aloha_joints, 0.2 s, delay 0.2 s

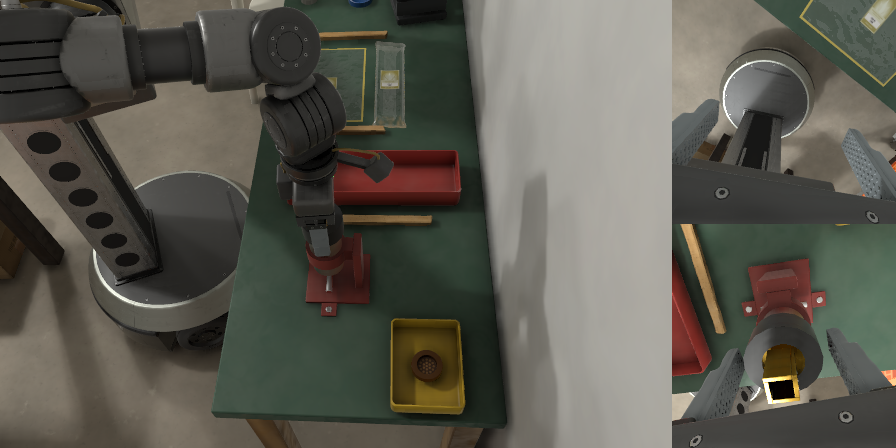R joints 5 126 -15 107 -70 32 124, 322 -612 959, 0 0 -100, -29 -96 0, 74. L joints 137 -1 -87 114 -68 42 -145, 315 -29 1032, 0 0 -100, 0 -100 0, 110. Torso joints 580. Base. Camera 240 -1069 1618, 13 56 -82, 94 -32 -7
[2.384, -0.013, -1.522, 1.995, -1.187, 0.739, -2.533, 1.00, 0.085, 2.206, -0.257, 1.873, -1.218, 0.556, 2.160, 0.67, 0.580, 0.000, 0.000, 0.000]

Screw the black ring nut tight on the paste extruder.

[2.384, -0.012, -1.521, 1.997, -1.187, 0.738, -2.532, 1.00, 0.085, 2.293, -0.223, 1.810, -1.262, 0.668, 2.099, 0.67, 0.580, 0.000, 0.000, 0.000]
